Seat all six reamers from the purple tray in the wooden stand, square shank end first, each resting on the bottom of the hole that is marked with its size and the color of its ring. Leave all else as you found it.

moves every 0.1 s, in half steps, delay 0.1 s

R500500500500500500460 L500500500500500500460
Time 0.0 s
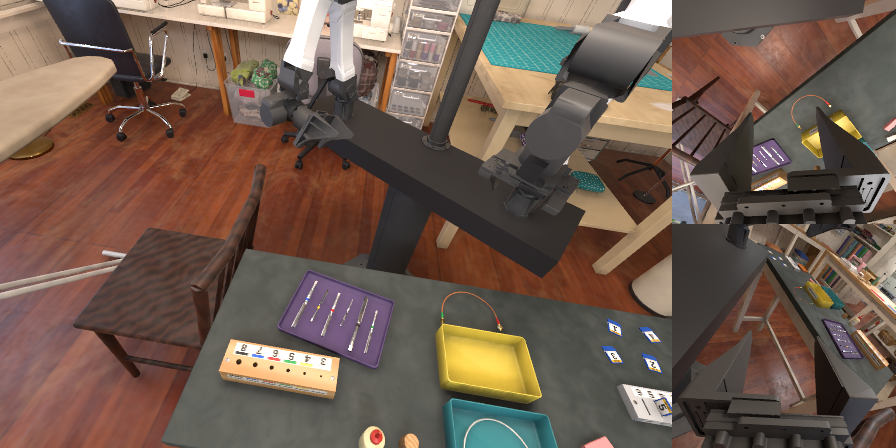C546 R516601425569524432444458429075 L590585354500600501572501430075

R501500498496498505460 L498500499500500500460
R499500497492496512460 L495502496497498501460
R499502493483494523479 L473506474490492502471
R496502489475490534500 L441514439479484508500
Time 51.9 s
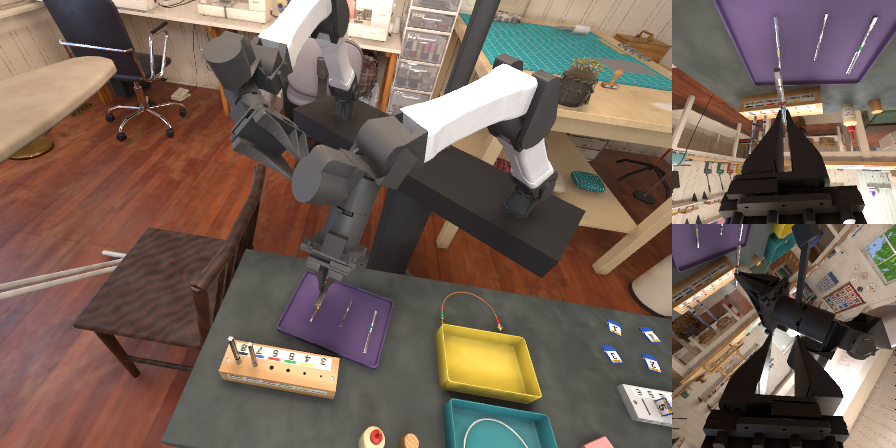C546 R495578347552525418566428521028 L501604319469579447593513464005

L442332519472502560500
L451342523473502562500
L459348531473502562500
L470364539476502560500
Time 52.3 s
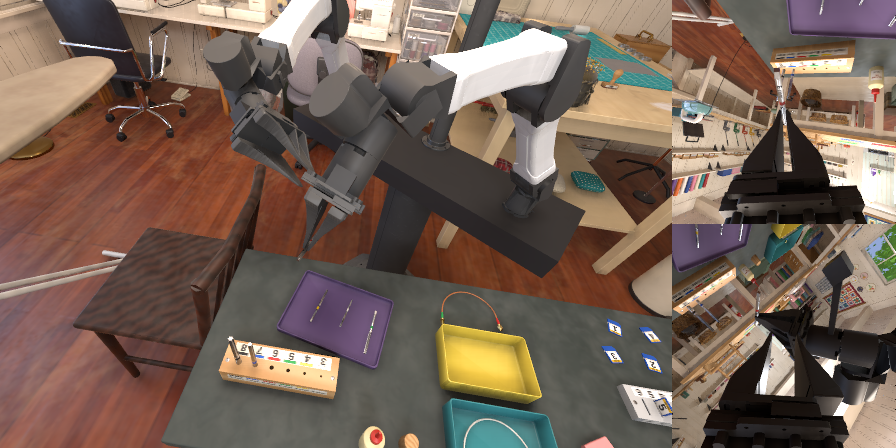C546 R495578347552525418566428521028 L495585323451563441587530460005

L483384545480504552500
L498416541486502538500
L509448533492502523500
L508468520496500514500
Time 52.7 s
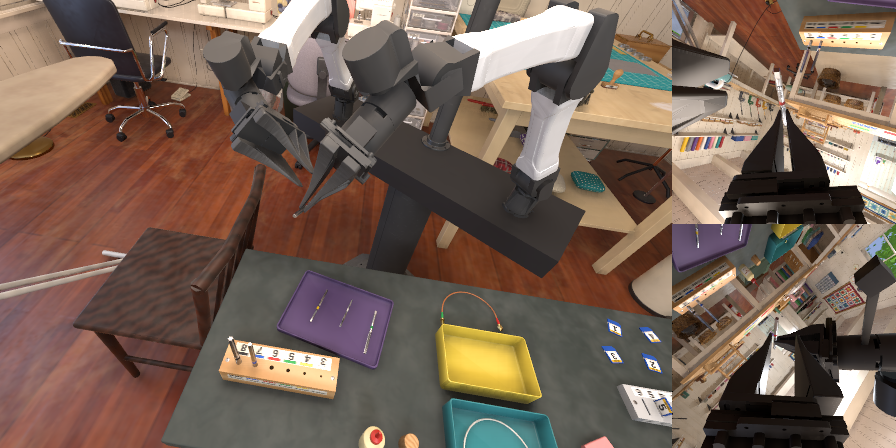C546 R495578347552525418566428521028 L494573330438548438579542454005

L509484513497500505500
hold
L506484507
hold
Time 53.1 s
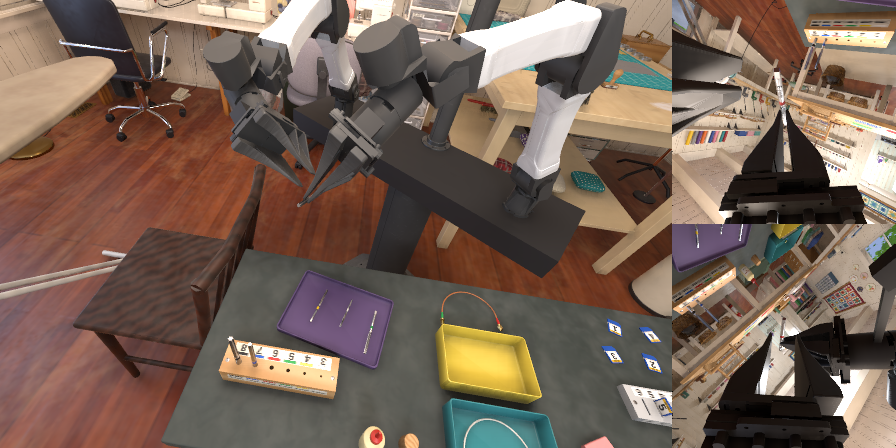C546 R495578347552525418566428521028 L495573331437548438578542454005

hold
R508512477500502500500
R510514460496506503500
R515518450
R521522446
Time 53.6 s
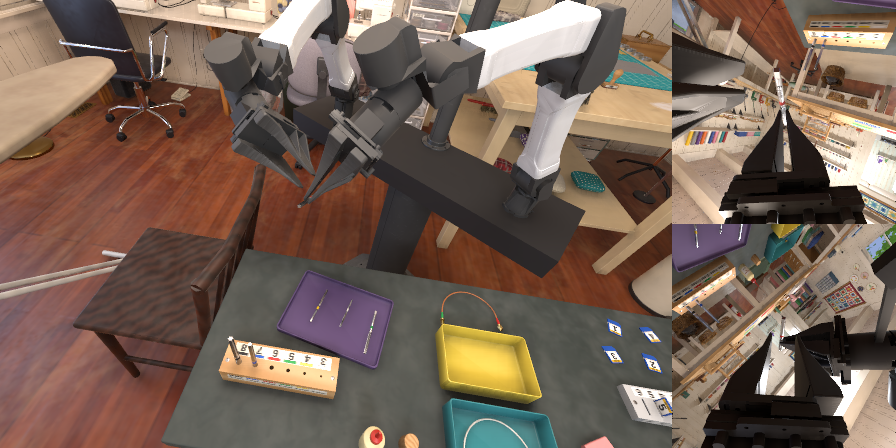C546 R496579345551524418567429520028 L495573331437548438578542454005

R522524453501502503500
R520526463504502500500
R516522470
R512520479505502498472
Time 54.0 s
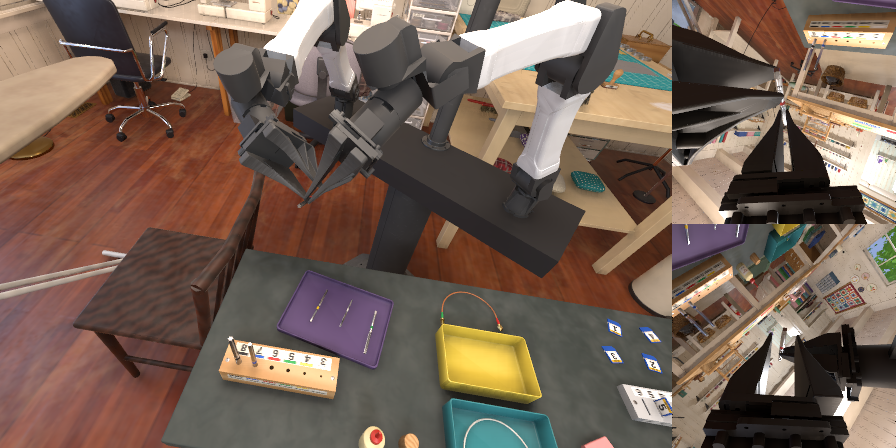C546 R499580340551524417568430521028 L495573331437548438578542454005

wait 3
R506518492
hold
hold
L504478506499500506519
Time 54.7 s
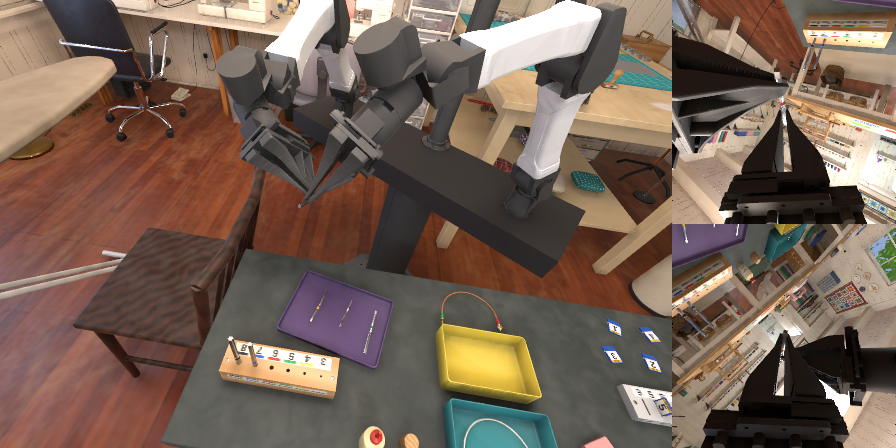C546 R499581339550525417568430521005 L495573331438548438578542454005

hold
hold
R506516492505500498500
R504508491498500504500 L500484509500502504500
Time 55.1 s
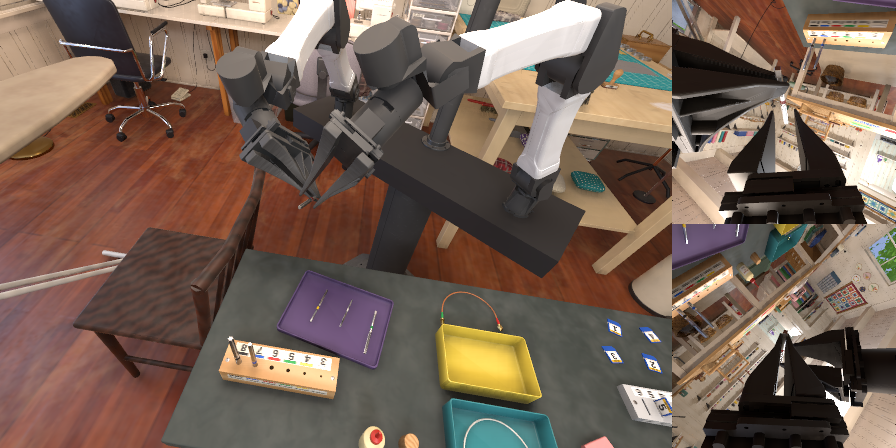C546 R499581339551525417568429520005 L495573331438548438578542454024

R501494489487500514500 L498492513505508503500
R497480488475500524500 L499504517512518499500
R492464485463500536500 L495518524522530495500
R491460487455498543500 L500528529531540490500
R491458487453496548500 L506528525536546489500
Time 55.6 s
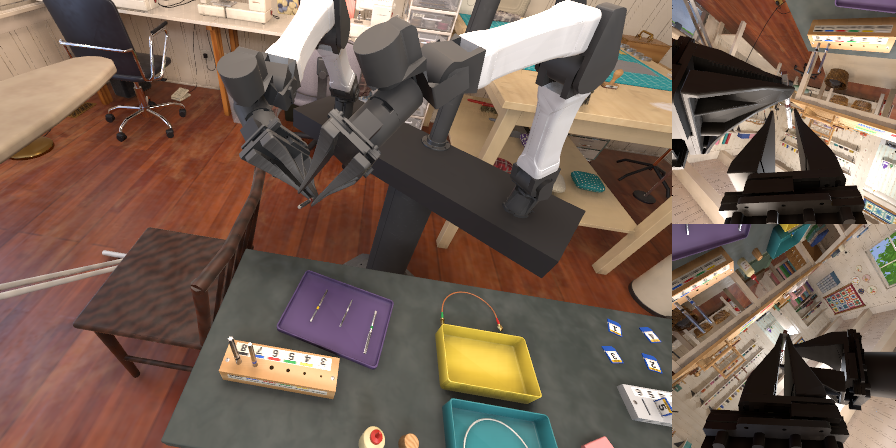C546 R498582338549523416573436525005 L495574333434551445575544451024

R494452488448492553500 L508526521540548486500
R500452491447486555500 L511530523542548482500
R496478494453484553500 L514534522543546480500
R485516495462484546500 L514532518541544480500
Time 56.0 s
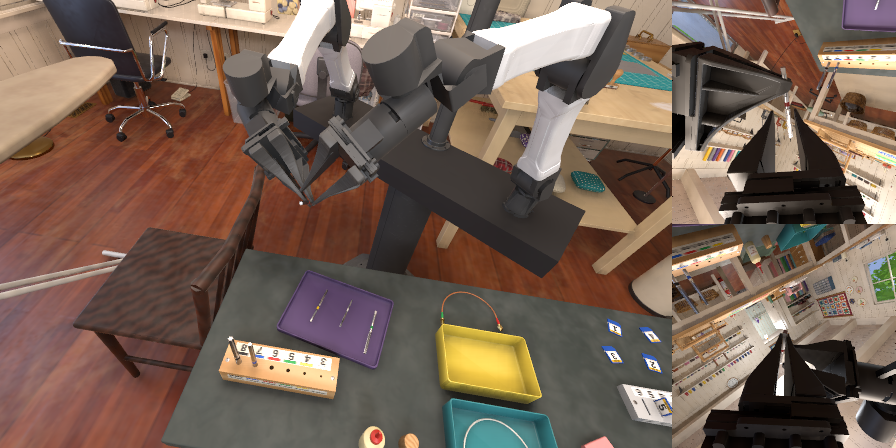C546 R497582337548519414582456536005 L495575333427559465567550445024

R477528492470486539500 L510528507535536481500
R477512489475488530500 L501518494524526487500
R481502484 L497512488512516493500
R484504488489496510500 L494508488504506495500
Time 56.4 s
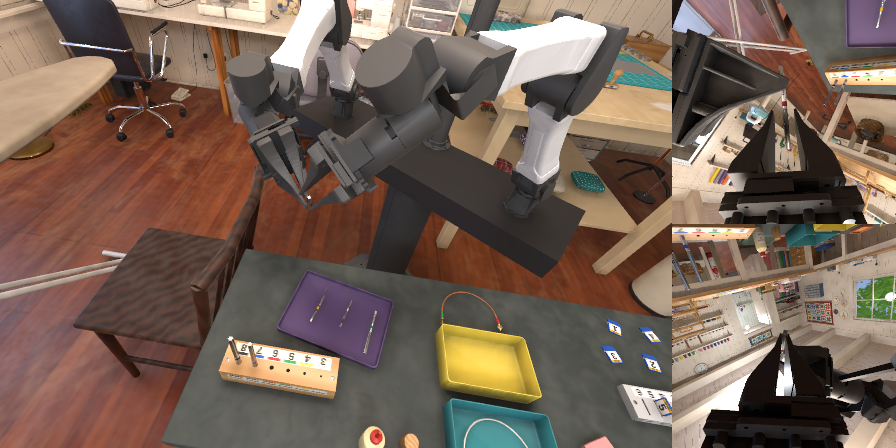C546 R495583336549516414586476545005 L494575331426566483561554442024

L494506490501502498500
hold
hold
R490502493
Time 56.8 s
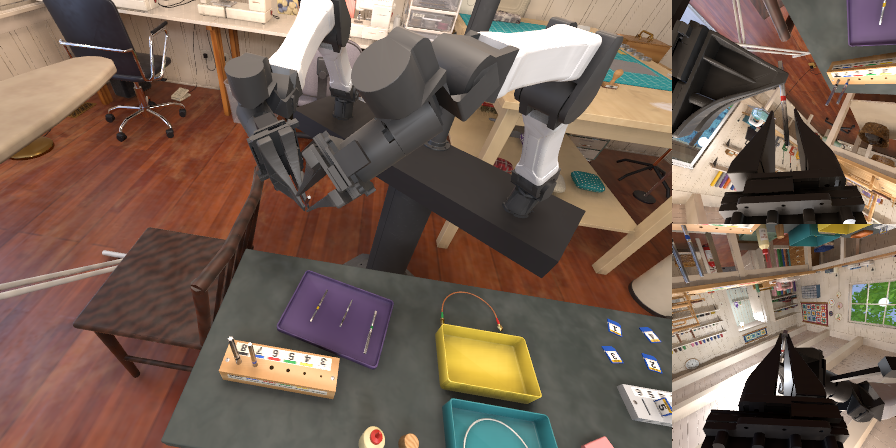C546 R494583335550515415586478546005 L494574330426566484560554442024

hold
L496514494501500498476
hold
hold
hold
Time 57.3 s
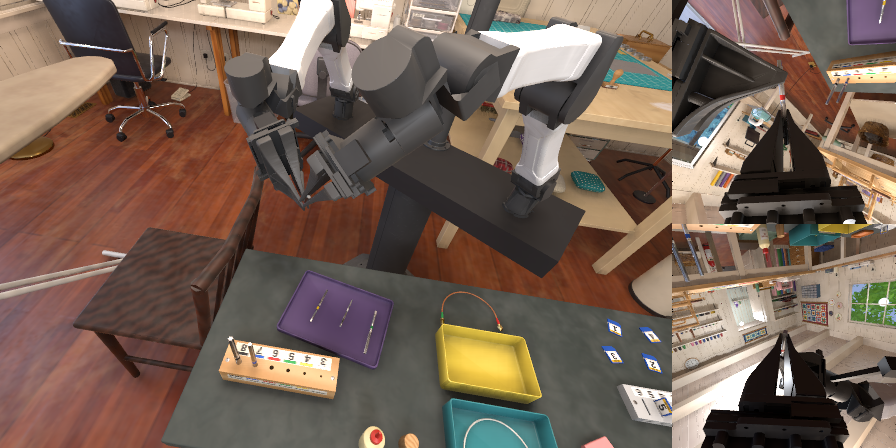C546 R494583335550515414586479546005 L494574330426566484561554442005

hold
hold
R492504494497498501515
hold
hold
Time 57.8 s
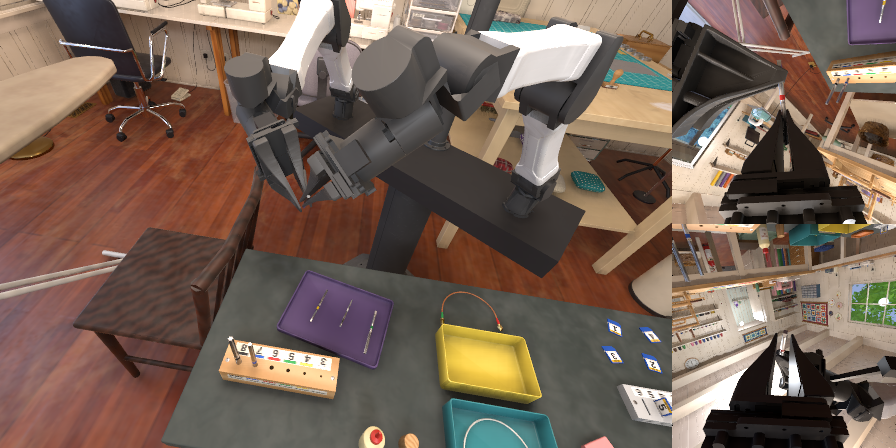C546 R494583335550515414586479546020 L494574330426566484561554442005

hold
R491496505496498503500 L493512492498502499500
R488476525491496505500 L490510484493502501500
R482464542 L484520464482502500500
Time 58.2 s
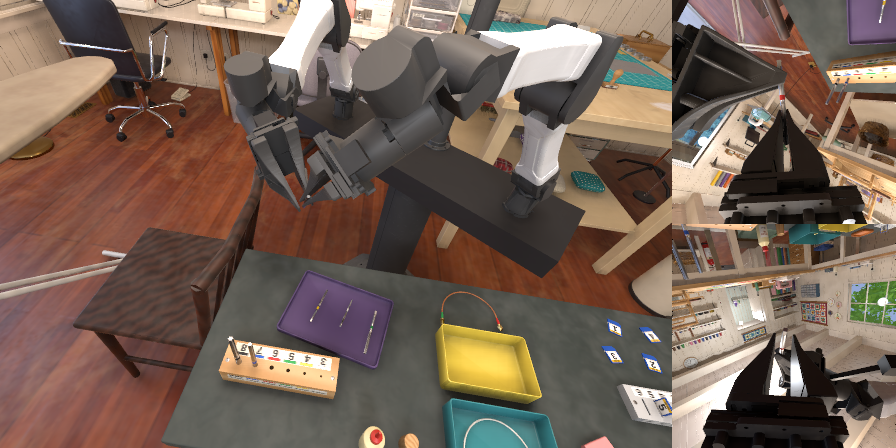C546 R494582335550515415586479547020 L494574330426566484561554442005

R474462559 L479538432466500502500
R471456557 L473556403452500499500
R474450545488498506500 L471572380441498498500
R483456532488498506500 L473588370439496493500
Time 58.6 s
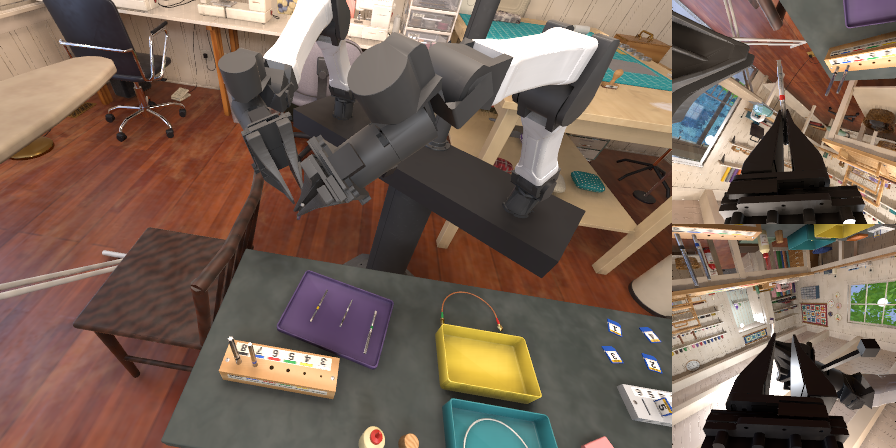C546 R490582343550515415586478546020 L491577323425562475559545433005

R493468519491498505500 L479596368438496490500
L481596372440496487500
L487592379440496487500
L489580384442496488500
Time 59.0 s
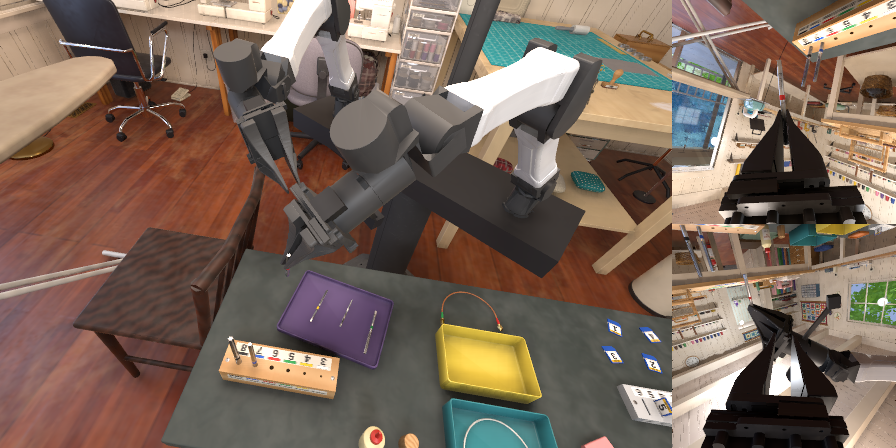C546 R489581344550515414586479546020 L488589307429557459562524425005

L487566388445494489500
L487560396453494491500
L490562413465494490500
L492562432478496490500
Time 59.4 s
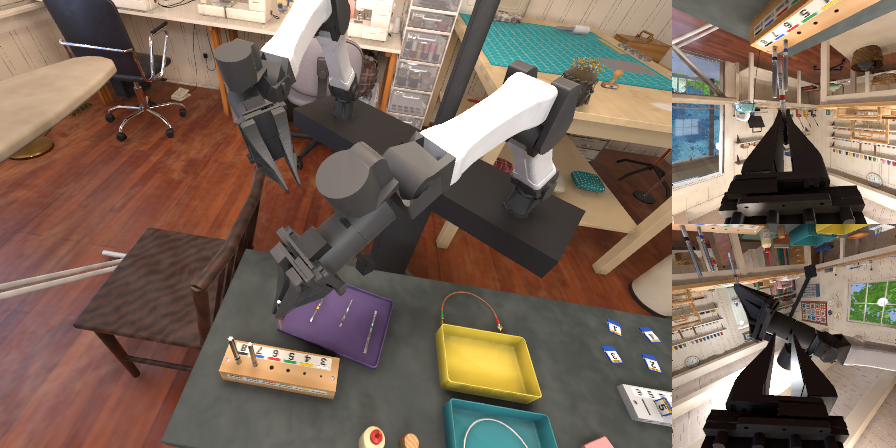C546 R489581344550515414586479546020 L487600295433552447564505423005

L490558451489498490500
L489546464494498493500
L487534472
L492528479499498497500
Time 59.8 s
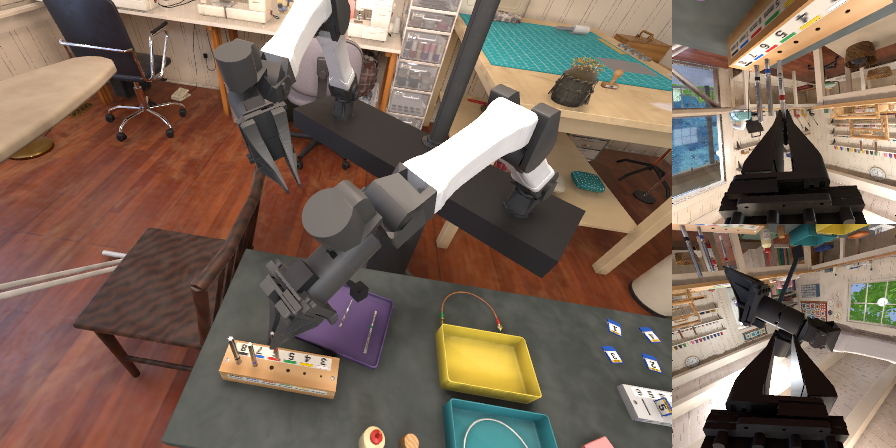C546 R489581344550515414586479546020 L485606290434552445564500423005

hold
L502522486
hold
hold
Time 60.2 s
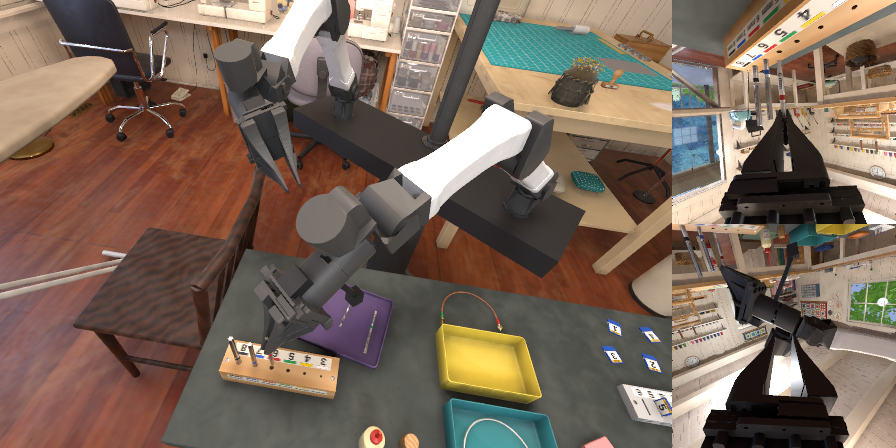C546 R489581344550515414586479546020 L484607289434551445564500423005

hold
L507520490
L505528494500500496500
L504542495498502495500
L504552500
L504558500500502496500
L506558501503500495500
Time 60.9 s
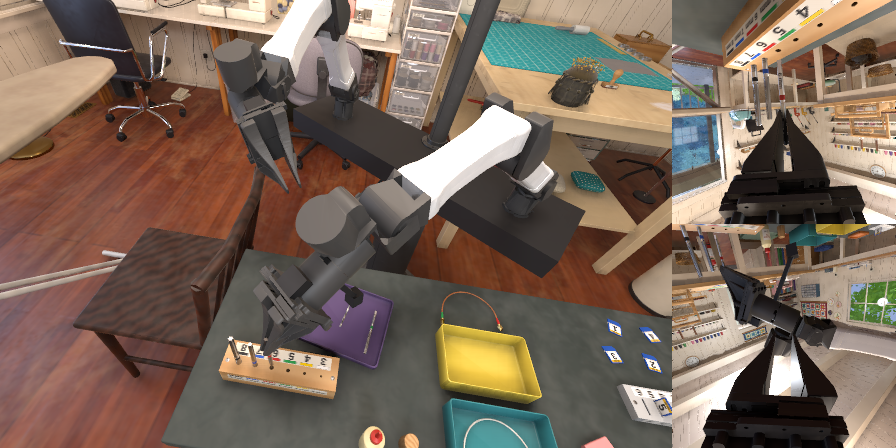C546 R489581344550515414586479546020 L484608289434551445564500423005

L503548499
L503546499
L503550499
L504554497
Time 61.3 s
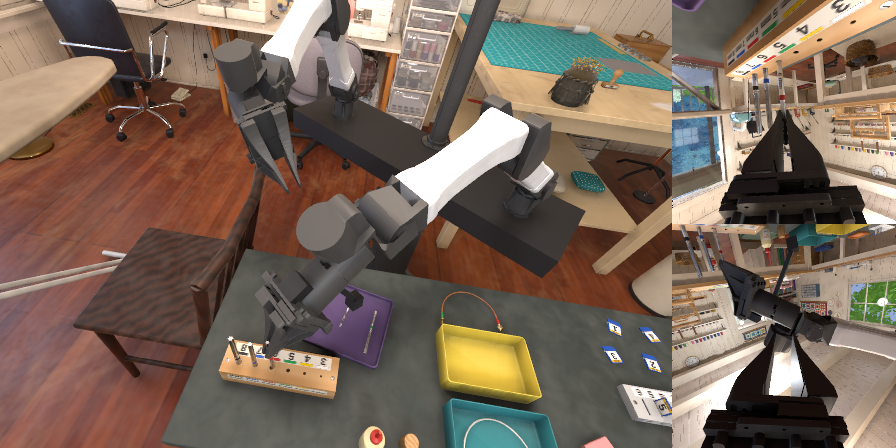C546 R489581344550515414586479546020 L484610290434551445564500423005

L505556498501502494500
L505540498499502493500
L507508499497502496500
L507492499496502498500
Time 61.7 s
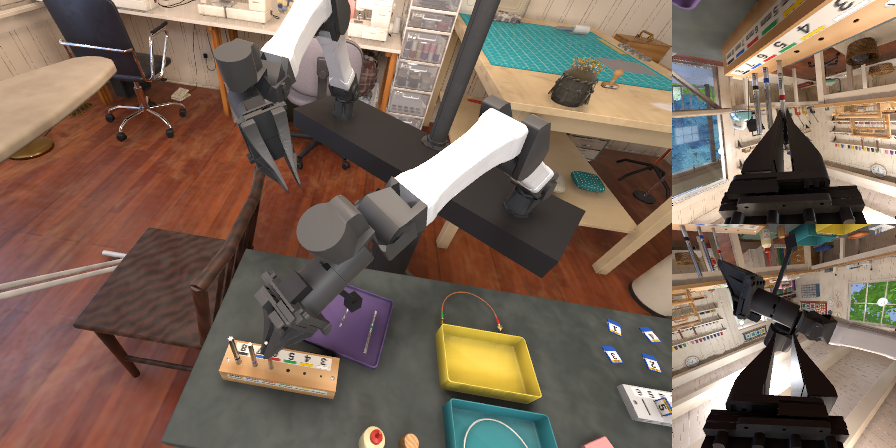C546 R489581344550515414586479546020 L484610289433550445564499423005

L508490502
L508492502498500499500
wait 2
L505516503504500497500
L503536504507498494500
L499540502
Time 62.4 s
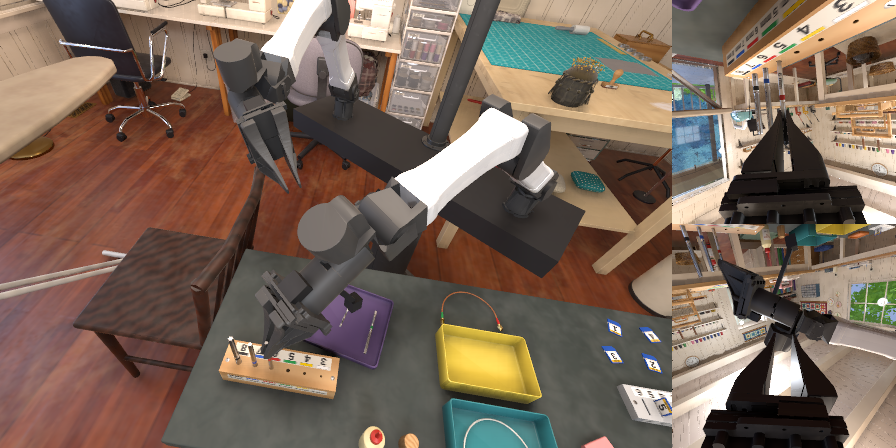C546 R489581344550515414586479546020 L484610290433550445563499423005

hold
L496536498
hold
L497522496
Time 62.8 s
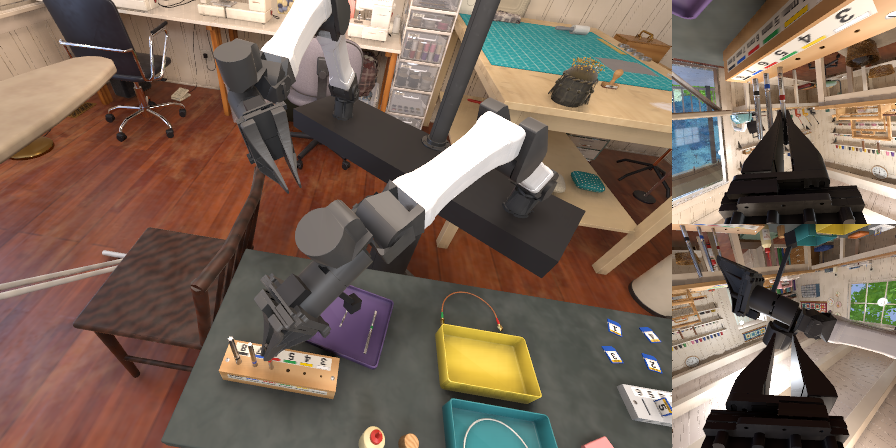C546 R489581344550515414586479546020 L483612290434552445564500423005

L499518497503500499500
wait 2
L493478497492500512500
L490448493485500522500
L493454497
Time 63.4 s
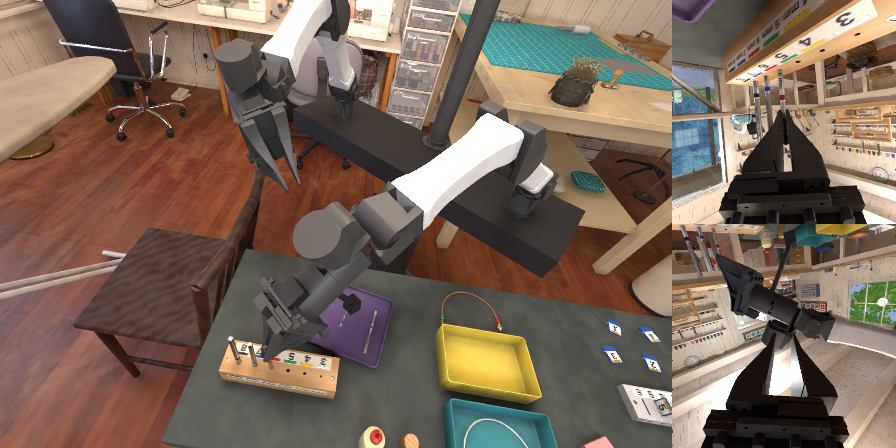C546 R489581344550515414586479546020 L483613290434552445564500423005

L498464499490500517500
L502502501494500508500
L506544501500500500500
L508556502502500496500
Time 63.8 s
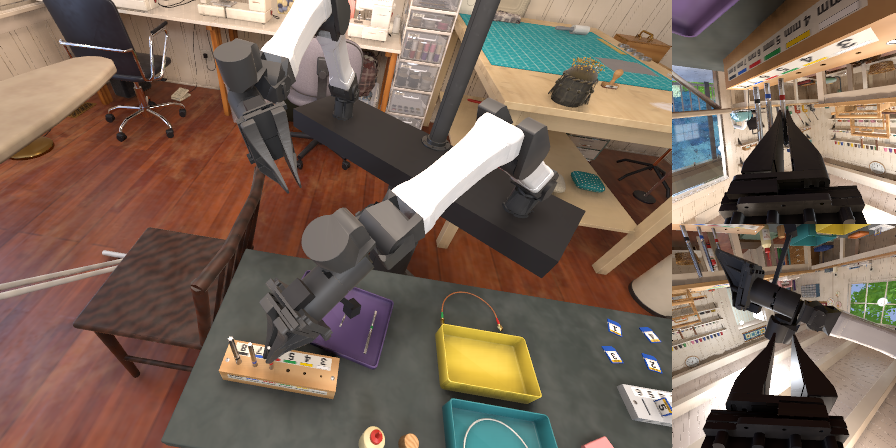C546 R489581344550515414586479546020 L484615290432547444564500423005

L508556502504500495500
L507556503505500494500
L507556503
L507554503
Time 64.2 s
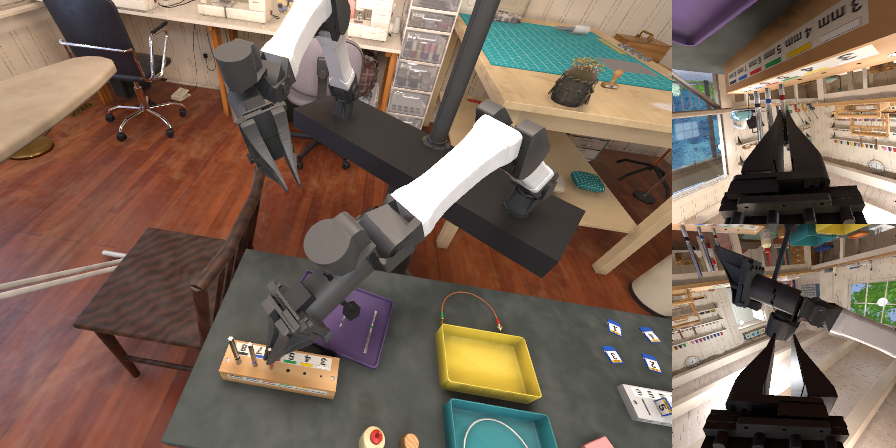C546 R489581344550515414586479546020 L484617290432547444564500423005

hold
hold
L509548504505500494510
L509548504505500494509
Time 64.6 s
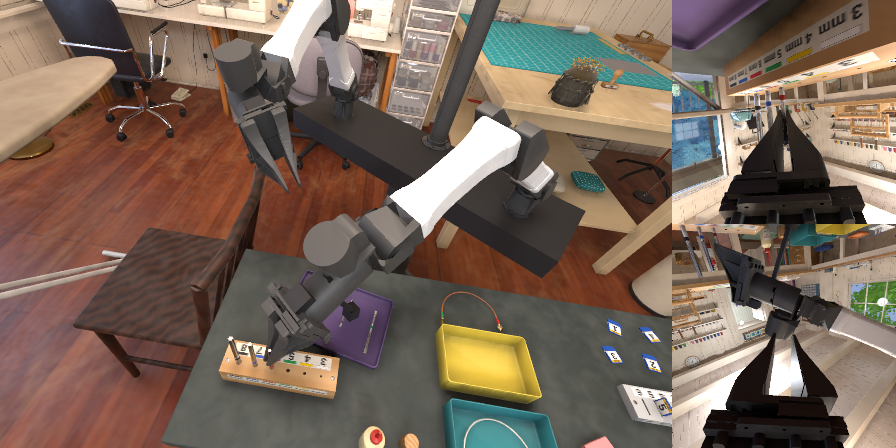C546 R489581344550515414586479546020 L484617290432547444564500423015

hold
hold
R505484504499500497508 L509542504
R511494501507502490500 L508538506
